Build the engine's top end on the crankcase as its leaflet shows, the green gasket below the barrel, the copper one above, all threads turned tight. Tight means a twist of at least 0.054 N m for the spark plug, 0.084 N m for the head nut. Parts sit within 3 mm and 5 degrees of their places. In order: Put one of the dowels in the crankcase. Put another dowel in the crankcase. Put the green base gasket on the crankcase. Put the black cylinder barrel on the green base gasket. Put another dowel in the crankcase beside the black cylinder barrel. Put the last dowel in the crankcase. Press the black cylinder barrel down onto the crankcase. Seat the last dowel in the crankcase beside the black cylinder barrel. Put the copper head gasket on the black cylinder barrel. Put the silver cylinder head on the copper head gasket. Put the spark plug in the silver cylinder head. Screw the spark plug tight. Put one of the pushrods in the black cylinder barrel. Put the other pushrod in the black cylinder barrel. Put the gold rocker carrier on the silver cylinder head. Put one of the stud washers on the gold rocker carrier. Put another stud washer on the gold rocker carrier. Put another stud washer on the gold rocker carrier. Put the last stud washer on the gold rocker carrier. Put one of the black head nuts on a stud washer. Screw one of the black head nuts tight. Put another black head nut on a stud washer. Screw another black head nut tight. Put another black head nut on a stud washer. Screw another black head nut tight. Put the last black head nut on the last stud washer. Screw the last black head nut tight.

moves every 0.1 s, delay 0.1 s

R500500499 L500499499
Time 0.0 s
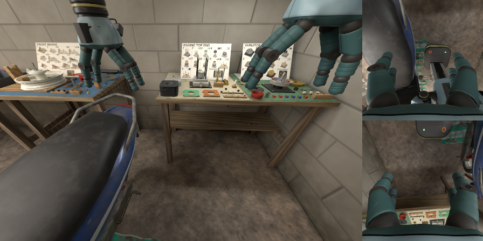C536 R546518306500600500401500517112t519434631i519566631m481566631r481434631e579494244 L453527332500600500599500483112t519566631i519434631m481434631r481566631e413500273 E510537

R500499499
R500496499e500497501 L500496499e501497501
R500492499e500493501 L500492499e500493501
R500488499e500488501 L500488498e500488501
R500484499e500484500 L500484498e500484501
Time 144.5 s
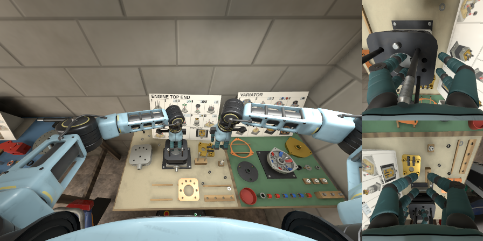C551 R541630320500600500501500400017t518484631i519517631m481516631r481484631e606557284 L491647329500600498499502600059t518538631i519462631m481463631r481537631e423576298 E500552

hold
hold
hold
hold
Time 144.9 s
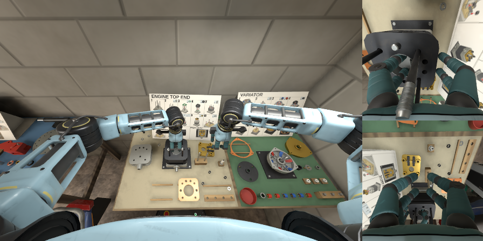C551 R541630320500600500501500400017t518484631i519517631m481516631r481484631e606557284 L491649329500600498499502600060t518538631i519462631m481462631r481537631e423577298 E500552

hold
L500500499501500500500
Lt500495500i500505500m500505500r500495500
hold
Lt500495500m500505500
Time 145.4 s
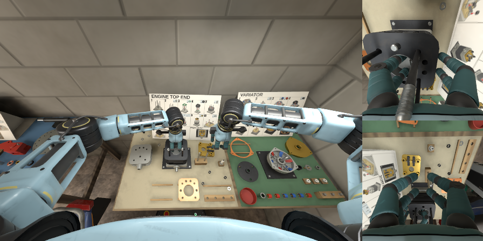C551 R541630320500600500501500400017t518484631i519517631m481516631r481484631e606557284 L491649329500600499499501600056t518536631i519463631m481464631r481536631e423577298 E500552

Li500504500m500504500r500496500
Lt500491498i500513498m500513498r500487498
Lt500496499i500506499m500506499r500494499
Lt500490498i500514497m500514497r500486497
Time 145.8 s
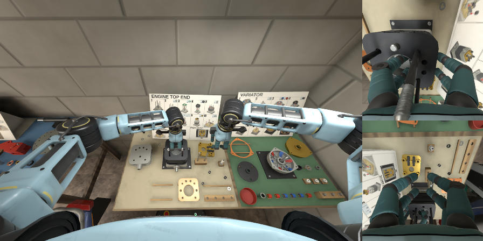C551 R541630320500600500501500400017t518484631i519517631m481516631r481484631e606557284 L491649329500600499499501600044t518530631i519470631m481471631r481530630e423577298 E500552

Lt500489498i500514497m500515497r500485497
Lt500492499i500510498m500510498r500488498
Lt501495500i500505499m500506499r500493500
Li500503500m500504500r500495500
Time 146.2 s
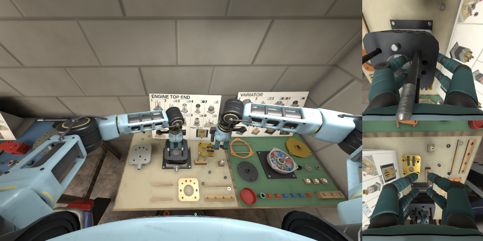C551 R541630320500600500501500400017t518484631i519517631m481516631r481484631e606557284 L491649330500600500497500600039t518529630i519474630m481474630r481528630e423577298 E500552

Lt501496500i500502500m500503500r500496500
R500500499 Lt500497500i500501500m500502500r500497500
Lt500498500i500499500m500501500r500498500
Lt499500500i500499500m500499500r500501500
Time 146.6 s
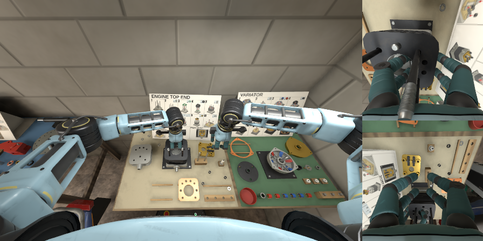C551 R541630320500600500501500400017t518484631i519517631m481516631r481484631e606557284 L491649330500600500497500600041t518530631i519473631m481472631r481529631e423577298 E500552

L500501498t500499500i500499500r500499500
hold
Lt501495499i500507499m500507499r500493499
Lt500489497i500517496m500517496r500483496
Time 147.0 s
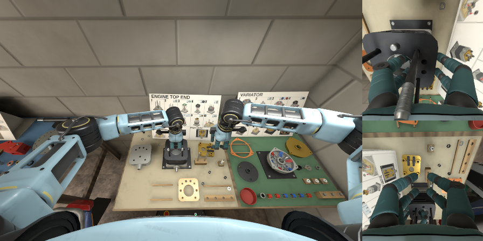C551 R541630320500600500501500400017t518484631i519517631m481516631r481484631e606557284 L491649329500600499499501600044t518531631i519471631m481470631r481531631e423577298 E500552

Lt500483495i500525492m500526492r500475492
Lt500485497i500522493m500522493r500477494
Lt501489498i500515496m500515496r500484497
Lt501492500i500510498m500511498r500489499
